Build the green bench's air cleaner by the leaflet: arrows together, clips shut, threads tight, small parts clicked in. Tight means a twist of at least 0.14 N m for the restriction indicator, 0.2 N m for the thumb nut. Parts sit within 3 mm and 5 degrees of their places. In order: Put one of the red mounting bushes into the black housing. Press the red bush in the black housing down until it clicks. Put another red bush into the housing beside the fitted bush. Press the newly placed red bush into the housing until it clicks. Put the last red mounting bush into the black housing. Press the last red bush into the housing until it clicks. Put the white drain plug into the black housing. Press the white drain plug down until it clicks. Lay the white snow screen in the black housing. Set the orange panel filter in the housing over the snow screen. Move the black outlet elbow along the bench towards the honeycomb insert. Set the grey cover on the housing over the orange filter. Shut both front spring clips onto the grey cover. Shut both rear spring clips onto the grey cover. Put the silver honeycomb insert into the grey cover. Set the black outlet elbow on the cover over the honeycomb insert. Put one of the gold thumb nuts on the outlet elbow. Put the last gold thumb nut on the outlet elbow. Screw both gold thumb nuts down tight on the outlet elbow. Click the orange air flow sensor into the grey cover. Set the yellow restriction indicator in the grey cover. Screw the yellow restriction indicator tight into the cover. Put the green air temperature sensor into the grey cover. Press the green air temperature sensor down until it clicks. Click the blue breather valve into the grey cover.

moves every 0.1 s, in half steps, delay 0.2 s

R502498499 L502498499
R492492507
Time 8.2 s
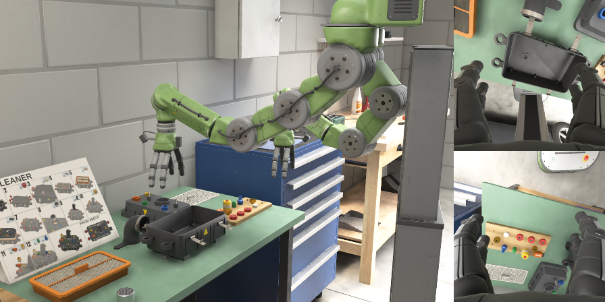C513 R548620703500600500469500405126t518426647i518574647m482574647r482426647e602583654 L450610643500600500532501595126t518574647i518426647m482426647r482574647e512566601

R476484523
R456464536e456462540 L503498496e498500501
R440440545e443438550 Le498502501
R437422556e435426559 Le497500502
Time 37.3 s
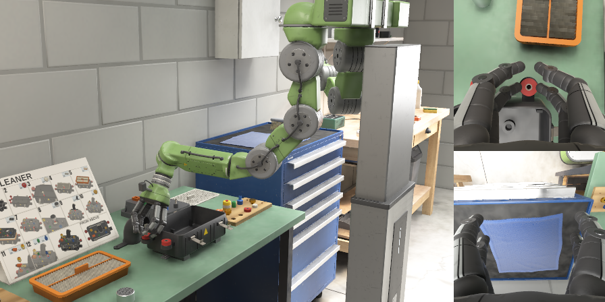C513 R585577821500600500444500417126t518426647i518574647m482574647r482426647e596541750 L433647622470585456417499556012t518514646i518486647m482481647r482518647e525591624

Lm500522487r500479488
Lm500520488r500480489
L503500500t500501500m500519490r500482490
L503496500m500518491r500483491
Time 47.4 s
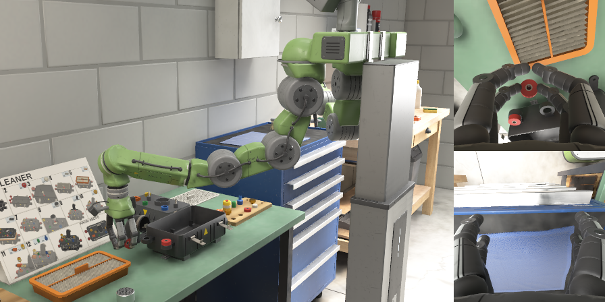C513 R584601821500600500444500417126t518426647i518574647m482574647r482426647e596565750 L422647598502600502438500578000t518508641i518496640m482481645r482518645e496594608

L531470390482426507500t500505502i500494503m500512496r500488496
L533478394479426504500t500511504i500485506m500502500r500497500
L534484395477426503500
L537494401477424500500t500498499i500502499m500514495r500485495
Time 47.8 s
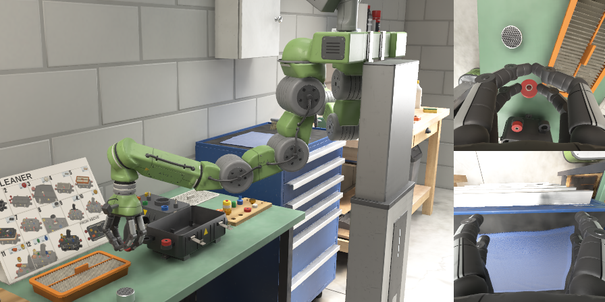C513 R584601821500600500444500417126t518426647i518574647m482574647r482426647e596565750 L428639574496599490407500536000t518509642i518496640m482481646r482519646e502595602

L541508408479424499500t500486494i500520490m500526488r500473488
L548534429479426496500t500482492i500525487m500531485r500469484
L554552458479426493500i500517491
L548562506480426489500t500494497i500508496m500527488r500474487
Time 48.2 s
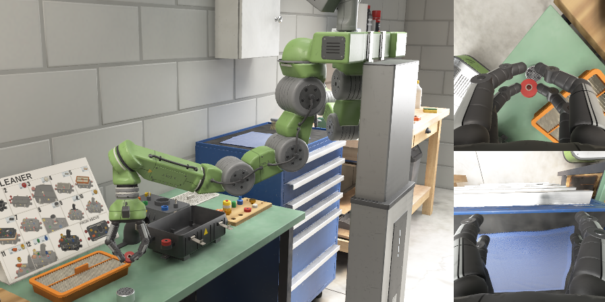C513 R584601821500600500444500417126t518426647i518574647m482574647r482426647e596565750 L435638553504597475402500483002t518511643i518493641m482481646r482518646e502596597

L535562550482426487500t500501500i500498501m500517493r500483493
L523552579484428484500t500508503i500489505m500507498r500493498
L514536593487428484500t500511504i500485506m500503500r500497500
L504522600489426483500t500505502i500493503m500508498r500492498
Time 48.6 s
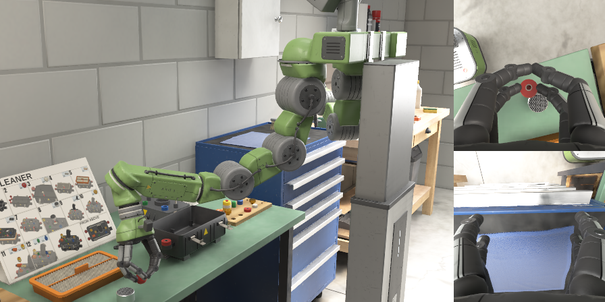C513 R584601821500600500444500417126t518426647i518574647m482574647r482426647e596565750 L445650552526592470424500435000t518509642i518497640m482481646r482518646e501599598

L497514602492426483500t500492497i500511495m500521492r500479491
L493502603496426482500t500482492i500525487m500531485r500469484
L492494605499426479500m500531485e424424500
L486484607501424479500t500492496i500512494e425414499
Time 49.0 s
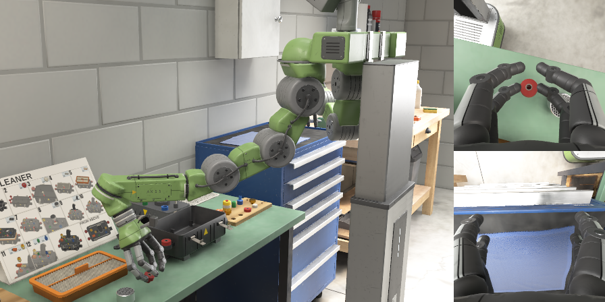C513 R584601821500600500444500417126t518426647i518574647m482574647r482426647e596565750 L447656573550585482467499405009t518514644i518489643m482481646r482519646e491594602

L482474612504424482500t500498499i500503499m500522491r500478491
L476466615507426482500t500505502i500494503m500512496r500488496
L472458616508426483500t500511504i500485506m500503500r500497500e470464499
L467450615511428486500i500486505m500503499r500497499e487478501
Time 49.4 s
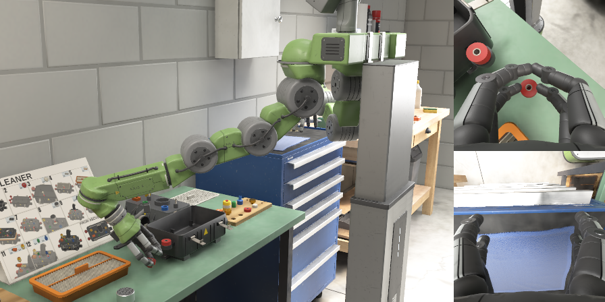C513 R584602821500600500444500417126t518426647i518574647m482574647r482426647e596565750 L445654596564576512520499402000t518508642i518497640m482481646r482518646e477580602

L466448610513432487500t500498499i500501499m500515494r500485494
L469456585513442490500t500485494i500519491m500527488r500473488
L477470554513454493500t500482492i500525487m500531485r500469485
L494486511511468497500i500517491
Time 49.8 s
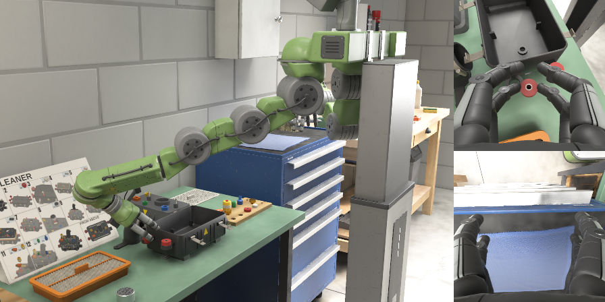C513 R584601821500600500444500417126t518426647i518574647m482574647r482426647e596565749 L437644621557568547565498424015t518517645i518486645m482481646r482519646e474576603

L511500480507478499500t500495498i500508496m500527488r500473488
L516504476t500502500i500499500m500517493r500483493
R503498497 Lt500509503i500489505m500507498r500493498
Lt500511503i500485505m500503499r500497499
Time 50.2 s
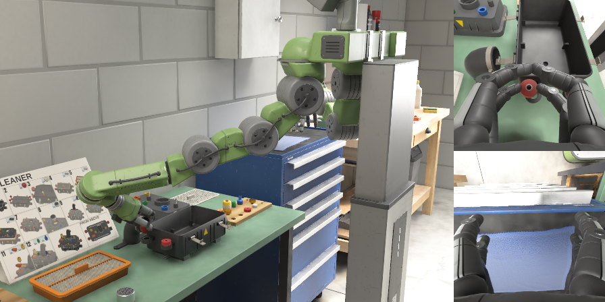C513 R584601821500600500444500417126t518426647i518574647m482574647r482426647e596565749 L435641627545562564582499443000t518508642i518497640m482482646r482518646e480582601

Lt500505502i500493503m500508497r500492497
Lt500492497i500511495m500521492r500479492
Lt500482492i500525487m500531485r500469484
Li500521489r500469485
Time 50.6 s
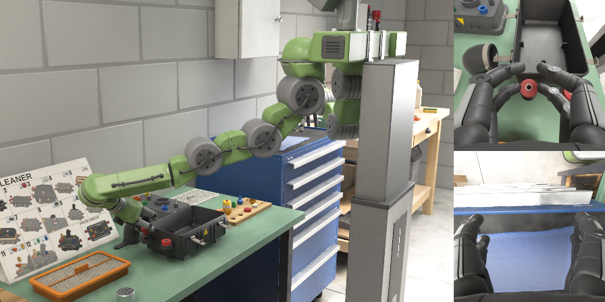C513 R584601821500600500444500417126t518426647i518574647m482574647r482426647e596565749 L436642625545562565583499444016t518518644i518486644m482480646r482519646e481582601

Lt500491496i500512494
Lt500498500i500502500m500521492r500479492
Lt500505502i500492503m500511496r500489496
Lt500511504i500485506m500503500r500497500
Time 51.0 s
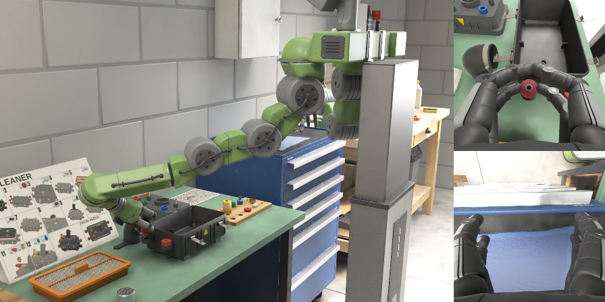C513 R584601821500600500444500417126t518426647i518574647m482574647r482426647e596565749 L436642625545562565583500444000t518508641i518497640m482482646r482518646e481582601

Lt500509503i500488505m500504499r500496499
Lt500497499i500504498m500517494r500483494
Lt500484493i500522489m500529486r500471486
Lt500482492i500524487m500531485r500469484
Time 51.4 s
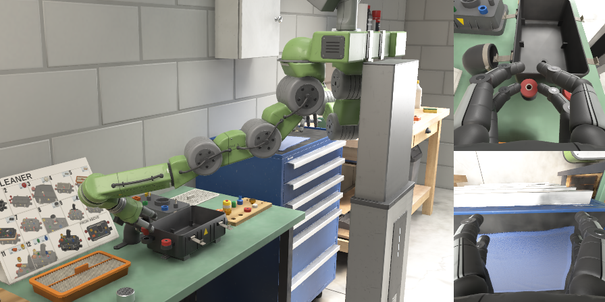C513 R584601821500600500444500417126t518426647i518574647m482574647r482426647e596565749 L436642625545562565583499444016t518518645i518485645m482480646r482519646e480582601

Lt500489495i500515492m500530485
Lt500495498i500507497m500525488r500474488
Lt500502501i500498502m500516494r500484494
Lt500509503i500488505m500506498r500494498
Lt500511503i500485505m500503499r500497499
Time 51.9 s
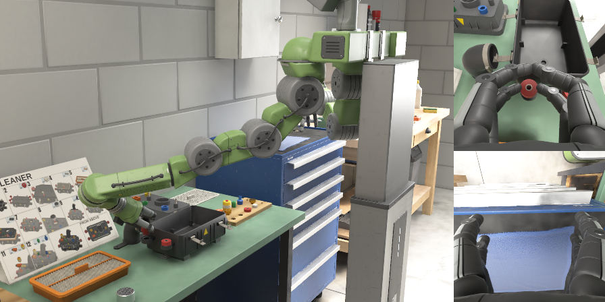C513 R584601821500600500444500417126t518426647i518574647m482574647r482426647e596565749 L436642625545562565583499444000t518508642i518497640m482481646r482518646e480582601

Lt500504501i500494502m500510497r500491497
Lt500491496i500512494m500522491r500478491
Lt500482492i500525487m500531485r500469485
Li500521489
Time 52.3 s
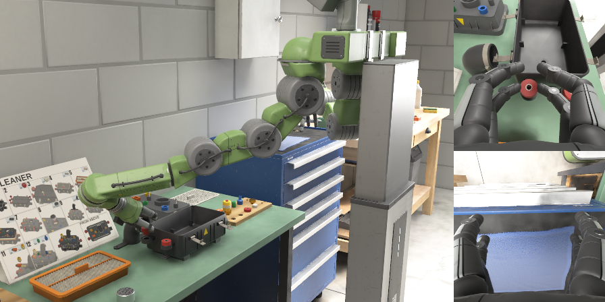C513 R584601821500600500444500417126t518426647i518574647m482574647r482426647e596565749 L436642625545562565583499444014t518517644i518486644m482481646r482519646e480582601

Lt500492496i500512494
Lt500499500i500502500m500521492r500479492
Lt500505502i500492503m500511496r500489496
Lt500511504i500485505m500503499r500497499
Li500486505r500497499
Lt500497499i500503499m500516494r500484494
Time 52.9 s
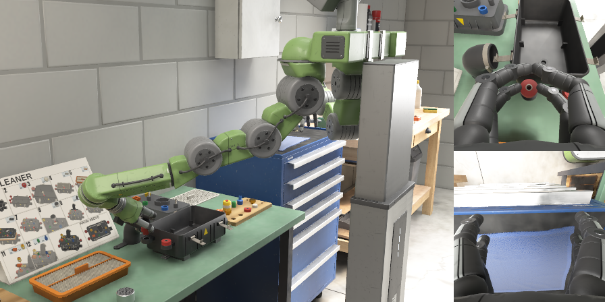C513 R584601821500600500444500417126t518426647i518574647m482574647r482426647e596565749 L436642625545562565583499444000t518510642i518496641m482481646r482519646e480582601

Lt500484493i500520490m500527487r500472487
Lt500482492i500525487m500531485r500469485
Lt500489495i500516492
L503500500t500496498i500507497m500525489r500474488
